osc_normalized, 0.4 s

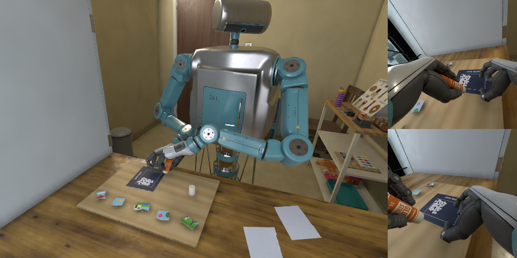R 384 -164 788, 68 28 -68, 39 -92 1, 27, tips 16 18 107, 16 77 109, 6 44 74. L 407 -92 855, -6 -39 -92, -82 55 -18, 16, tips 15 -30 124, 23 -61 125, 6 -61 125. Base. Camera 925 339 1299, -79 -48 -39, -53 85 3

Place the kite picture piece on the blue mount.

[0.227, 0.224, 0.087, -0.176, 0.214, 0.590, 0.43, 0.000, 0.000, 0.000, 0.007, 0.000, -0.006, 0.000, 0.000, 0.000, -0.137, 0.389, 0.072, -0.354, 0.209, 0.628, 0.98, 0.000, 0.000, 0.000, 0.000, 0.000, 0.000, 0.000, 0.000, 0.000, 0.000, 0.000, 0.000]
